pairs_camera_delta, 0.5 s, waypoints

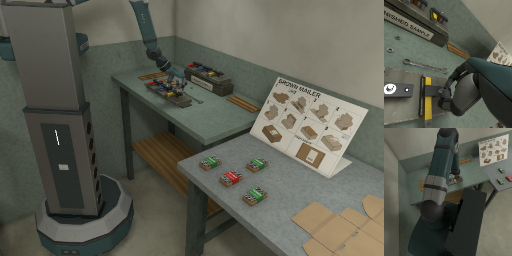R -74 -202 1581, 0 86 51, 100 -3 6, 4, tips 18 31 106, 19 56 108, 6 44 65. Base. Camera 1536, 4 -87 -50

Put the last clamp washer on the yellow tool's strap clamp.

position x=-2 y=+13 z=+7 rotation rx=+0.8 ry=+2.0 rz=-2.0 grip=-4 thumb thumb_x=-1 thumb_y=+1 thumb_z=-1 index index_x=+1 index_y=-5 index_z=-3 middle middle_x=+0 middle_y=+0 middle_z=+0 | base forward=+0 left=+0 turn_left=+0.0
